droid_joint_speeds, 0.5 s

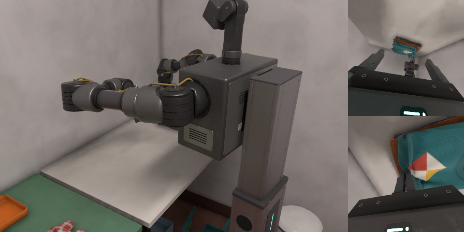R joints 88 16 -131 31 -59 32 16, 700 -368 79, 7 2 -100, -98 -16 -7, 4. L joints 86 20 -97 106 -35 -13 93, 518 -77 199, 20 -71 -67, 96 26 0, 110. Torso joints 746. Base. Camera -437 852 764, 60 -69 -40, -75 -66 1

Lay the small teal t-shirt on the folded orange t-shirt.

[-0.03, -0.05, -0.08, -0.10, 0.04, 0.09, 0.01, 0.98, 0.00, 0.00, 0.00, 0.00, 0.00, 0.00, 0.00, 0.00, 0.000, 0.000, 0.000, 0.000]
